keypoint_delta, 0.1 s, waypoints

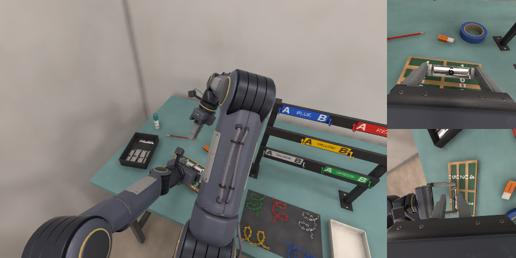R -2 530 554, -41 87 -27, 48 46 74, 22. L -1 640 485, 47 57 68, 82 0 -57, 99. Camera 720, 0 67 75, 100 0 0

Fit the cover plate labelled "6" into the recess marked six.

R499501502500498496500499496 L528510498489522485499522484
